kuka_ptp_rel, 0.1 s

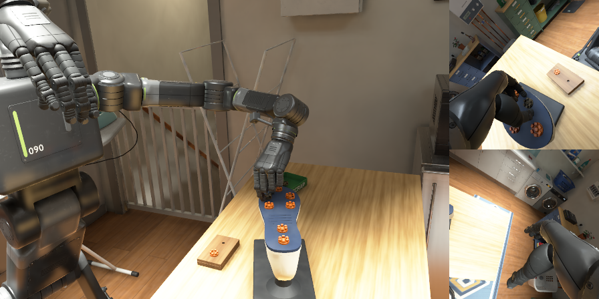R joints 116 37 -71 96 -97 103 -123, 440 -152 1359, 0 0 -100, 100 0 0, 96, tips 15 -12 123, 21 106 124, 4 106 125, -13 107 122, -28 104 102. L joints 71 58 -71 76 116 -80 -76, 458 326 1016, 1 0 -100, -3 100 0, 16, tips 15 -25 124, 15 -68 125, 6 -44 74, -10 -40 66, -22 -39 59. Torso joints 381. Base. Camera 949 -421 1480, -60 72 -35, 78 62 -6

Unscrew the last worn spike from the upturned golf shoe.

L: GRIP(6.0)
L: SET_thumb({thumb_x 0.0, thumb_y -5.9, thumb_z -2.0})
L: SET_index({index_x 0.1, index_y 5.1, index_z -2.0})
L: SET_middle({middle_x 0.1, middle_y 0.2, middle_z -3.3})
L: SET_ring({ring_x 0.1, ring_y -0.3, ring_z -2.3})
L: SET_little({little_x 0.3, little_y -0.8, little_z -1.8})
